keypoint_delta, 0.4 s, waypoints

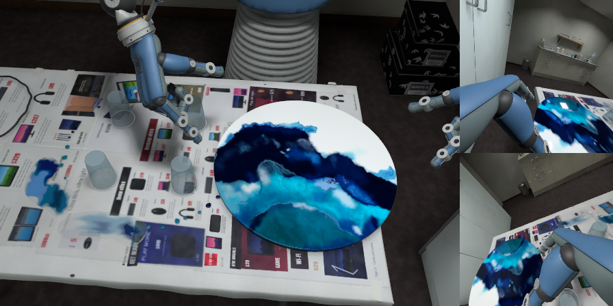R -59 727 704, 79 61 4, -29 45 -85, 109, tips 27 -18 196, 27 165 198, 10 70 120, -19 65 107. L 502 767 643, -75 67 -3, -4 0 100, 108, tips 27 18 196, 27 -162 199, 10 -70 120, -18 -64 107. Camera 1651, 0 80 60, 100 -1 0

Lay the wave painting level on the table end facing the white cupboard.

done
